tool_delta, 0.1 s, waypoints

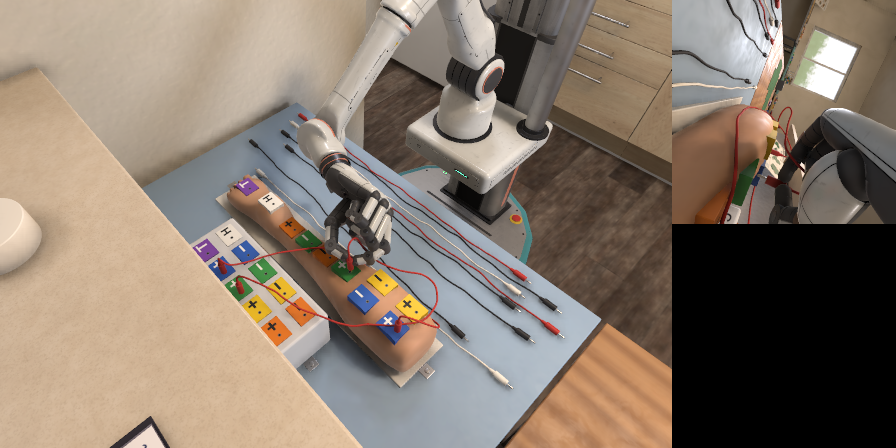R 5 712 465, -28 24 -93, 95 -10 -31, 0, tips 22 50 156, 26 75 159, 10 64 88, -15 62 79, -31 59 72. Base. Camera 860, -3 79 62, 100 3 0

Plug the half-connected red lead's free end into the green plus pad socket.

R508499502500499500500t503512495i502489493m500500499r500500500l501500500 B500500500
